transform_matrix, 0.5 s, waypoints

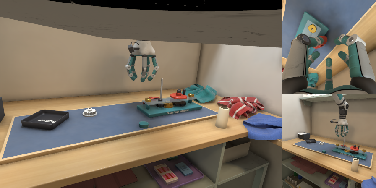R 725 119 151, 0 0 -100, 100 9 0, 55, tips 0 -36 147, 34 -11 146, 21 29 146, -21 29 146, -33 -11 146. Camera -28 181 289, 96 -8 -27, -7 -100 5
matrix: -0.087 0.996 0.004 0.725 0.996 0.087 0.001 0.119 0.001 0.004 -1.000 0.151; gripper: 0.055; thumb: 0.000 -0.036 0.147; index: 0.034 -0.011 0.146; middle: 0.021 0.029 0.146; ring: -0.021 0.029 0.146; little: -0.033 -0.011 0.146

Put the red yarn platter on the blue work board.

matrix: -0.086 0.996 0.001 0.732 0.996 0.086 -0.002 0.083 -0.002 0.001 -1.000 0.181; gripper: 0.084; thumb: 0.000 -0.050 0.147; index: 0.048 -0.015 0.146; middle: 0.030 0.040 0.146; ring: -0.030 0.041 0.146; little: -0.048 -0.015 0.146
